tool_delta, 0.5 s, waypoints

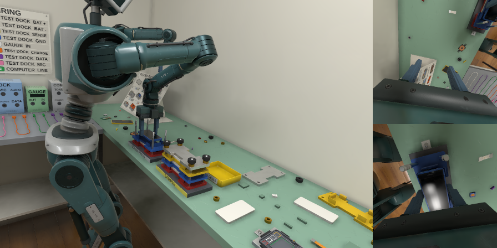R -130 362 1006, 0 100 1, 80 0 60, 58. L -95 140 1322, 0 100 0, -80 1 -60, 65. Base. Camera 1269, 3 29 96, 99 -11 0

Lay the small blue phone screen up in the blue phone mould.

R500500518500499501490 L500500501500500501500 B499500500
